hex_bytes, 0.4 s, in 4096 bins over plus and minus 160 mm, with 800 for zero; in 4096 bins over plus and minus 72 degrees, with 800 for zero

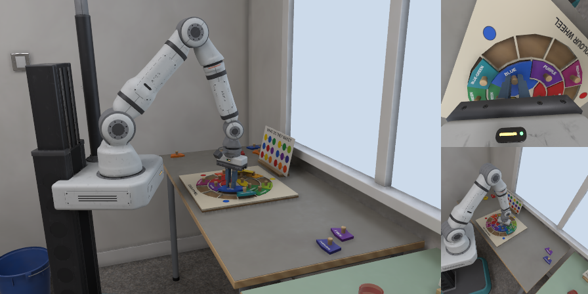R 29 531 1404, -5 100 5, -83 -7 56, 13. Base. Camera 575, -1 26 97, 100 2 0

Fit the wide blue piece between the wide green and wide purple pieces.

8097F784C7F17F37FDFF6800800800
